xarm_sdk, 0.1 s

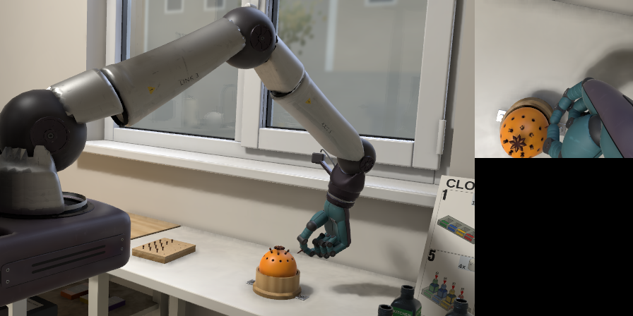R 592 -143 85, -53 48 -70, 74 -14 -65, 0, tips 18 38 106, 20 53 108, 6 45 65, -10 42 58, -22 41 52. Base. Camera -366 -612 410, 82 56 -12, 56 -82 5
arm.set_servo_cartesian([592.3, -142.7, 85.2, -137.2, -16.3, 64.8])
arm.set_gripper_position(0)
arm.move_thumb(17.8, 37.9, 106.3)
arm.move_index(19.5, 52.7, 108.1)
arm.move_middle(6.2, 44.7, 64.8)
arm.move_ring(-9.7, 41.6, 57.9)
arm.move_little(-21.6, 41.2, 52.3)
base.move(0.0, 0.0, 0.0)

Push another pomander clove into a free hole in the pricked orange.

arm.set_servo_cartesian([589.7, -139.3, 80.4, -137.2, -16.3, 64.8])
arm.move_thumb(18.4, 41.9, 104.4)
arm.move_index(20.0, 49.0, 106.2)
arm.move_middle(6.3, 44.8, 64.8)
arm.move_ring(-9.8, 41.4, 58.1)
arm.move_little(-21.3, 41.0, 52.4)
base.move(0.0, 0.1, 0.0)
